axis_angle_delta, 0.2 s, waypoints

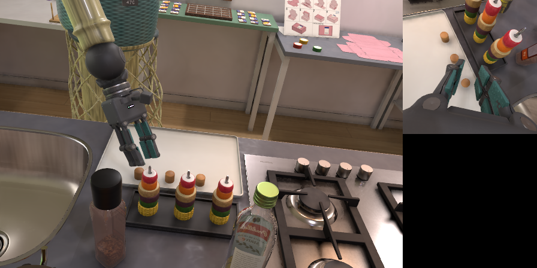R 874 -194 81, 53 20 -82, 35 -94 0, 34. Base. Camera 1475 -419 592, -70 44 -56, 47 88 11

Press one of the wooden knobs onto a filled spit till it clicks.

position: -0.3 -0.2 -1.4; rotation: -0.41 0.89 -0.19 0.3
base: 0.0 0.0 0.0
